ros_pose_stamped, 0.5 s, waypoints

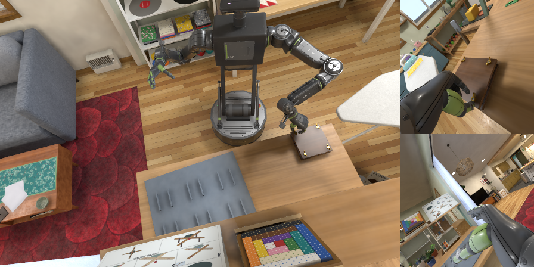R 317 -399 1210, 79 61 -8, 60 -73 32, 96, tips 15 -12 123, 21 106 124, 4 106 125, -13 107 122, -28 104 102. L 480 323 931, 2 0 -100, -34 -94 0, 9, tips 15 -30 124, 15 -64 126, 7 -43 74, -10 -40 66, -22 -39 59. Base. Camera 1061 -10 2226, -39 -15 -91, -7 99 -14
right_pose: {position: {x: 0.3174, y: -0.3985, z: 1.2099}, orientation: {x: -0.646, y: -0.348, z: -0.670, w: 0.112}}
right_gripper: {position: 0.0960}
right_thumb: {thumb_x: 0.0149, thumb_y: -0.0120, thumb_z: 0.1231}
right_index: {index_x: 0.0211, index_y: 0.1056, index_z: 0.1242}
right_middle: {middle_x: 0.0039, middle_y: 0.1063, middle_z: 0.1253}
right_ring: {ring_x: -0.0125, ring_y: 0.1067, ring_z: 0.1216}
right_little: {little_x: -0.0282, little_y: 0.1044, little_z: 0.1022}
left_pose: {position: {x: 0.4802, y: 0.3229, z: 0.9308}, orientation: {x: 0.985, y: -0.174, z: 0.008, w: 0.001}}
left_gripper: {position: 0.0091}
left_thumb: {thumb_x: 0.0151, thumb_y: -0.0297, thumb_z: 0.1244}
left_index: {index_x: 0.0151, index_y: -0.0642, index_z: 0.1258}
left_middle: {middle_x: 0.0067, middle_y: -0.0433, middle_z: 0.0738}
left_ring: {ring_x: -0.0098, ring_y: -0.0403, ring_z: 0.0659}
left_little: {little_x: -0.0215, little_y: -0.0394, little_z: 0.0594}
base: {forward: 0.0000, left: 0.0000, turn_left: 0.000}

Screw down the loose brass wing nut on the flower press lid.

right_pose: {position: {x: 0.3161, y: -0.3977, z: 1.2106}, orientation: {x: -0.645, y: -0.349, z: -0.670, w: 0.112}}
left_pose: {position: {x: 0.4779, y: 0.3240, z: 0.9174}, orientation: {x: 0.985, y: -0.170, z: 0.002, w: 0.001}}
left_thumb: {thumb_x: 0.0152, thumb_y: -0.0296, thumb_z: 0.1244}
left_index: {index_x: 0.0154, index_y: -0.0641, index_z: 0.1257}
left_middle: {middle_x: 0.0066, middle_y: -0.0434, middle_z: 0.0731}
left_ring: {ring_x: -0.0098, ring_y: -0.0404, ring_z: 0.0660}
left_little: {little_x: -0.0213, little_y: -0.0395, little_z: 0.0594}
base: {forward: -0.0001, left: 0.0000, turn_left: 0.000}
